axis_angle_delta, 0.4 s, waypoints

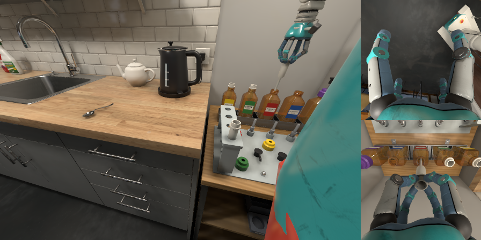R 210 -809 326, 1 0 -100, 96 -27 1, 18, tips 0 -15 122, 16 0 122, 0 16 123, -16 0 122. L 507 315 290, 0 0 -100, 0 -100 0, 126, tips 0 73 123, 73 0 123, 0 -73 123, -73 0 123. Base. Head -47 33. Camera 137 -65 410, 57 -61 -54, -73 -68 0

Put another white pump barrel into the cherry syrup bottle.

right position: 0.0 -0.1 -7.7; rotation: -0.42 -0.90 -0.07 0.1; gripper: 0.3; thumb: 0.0 1.6 -0.9; index: -2.4 0.0 -1.4; middle: 0.0 -2.5 -1.5; ring: 2.4 0.0 -1.5
left position: 0.0 0.0 0.0
base: 0.0 0.0 0.0
